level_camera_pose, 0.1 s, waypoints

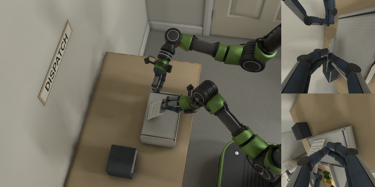R -65 1426 778, -26 82 -52, 36 58 73, 0, tips 0 -4 145, 12 5 146, -12 5 146. L -27 1406 682, -85 50 18, 49 87 -10, 0, tips 0 7 144, 12 -6 146, -12 -6 146. Base. Camera 2437, -8 88 47, 100 9 0
R484856444474582448536558573000t500500500i500500500m500500500 L493852420415550518549587490000t500500500i500500500m500500500 B500500500

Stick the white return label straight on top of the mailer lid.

R484856444474582449538558572000t500502499i500498499m500498499 Lt500493498i500509496m500507497 B501500500
